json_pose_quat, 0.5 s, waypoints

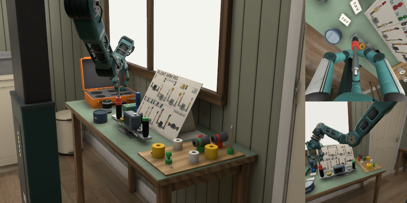R 388 412 192, 1 -1 -100, 28 -96 1, 14, tips 0 -17 152, 12 7 152, -12 7 152. Base. Camera -345 -1297 635, 46 85 -27, 88 -48 0
{"arm": {"position": [0.388, 0.412, 0.192], "rotation": [0.007, 0.990, 0.142, 0.004], "gripper": 0.014, "thumb": [0.000, -0.017, 0.152], "index": [0.012, 0.007, 0.152], "middle": [-0.012, 0.007, 0.152]}, "base": [0.000, 0.000, 0.000]}

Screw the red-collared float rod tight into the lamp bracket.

{"arm": {"position": [0.387, 0.413, 0.192], "rotation": [0.000, 0.832, 0.555, 0.002], "gripper": 0.010, "thumb": [0.000, -0.014, 0.152], "index": [0.011, 0.006, 0.152], "middle": [-0.011, 0.006, 0.152]}}
